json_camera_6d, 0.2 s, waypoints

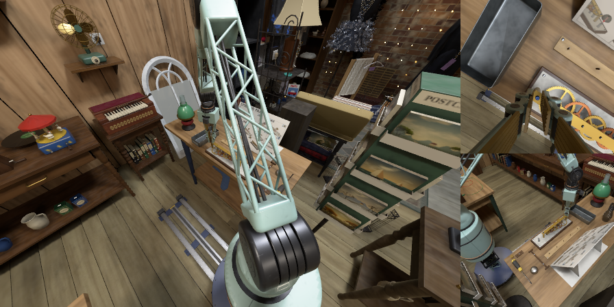R -136 -103 1116, 0 71 70, 96 20 -21, 16. Base. Camera 1598, 0 -71 -70
{"arm": {"position": [-0.136, -0.103, 1.116], "rotation": [0.292, -0.670, 0.682, 0.956, 0.202, -0.211], "gripper": 0.016}, "base": [0.000, 0.000, 0.000]}

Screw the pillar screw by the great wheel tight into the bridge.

{"arm": {"position": [-0.136, -0.102, 1.116], "rotation": [-0.057, -0.703, 0.709, 0.998, -0.042, 0.039], "gripper": 0.016}, "base": [0.000, 0.000, 0.000]}
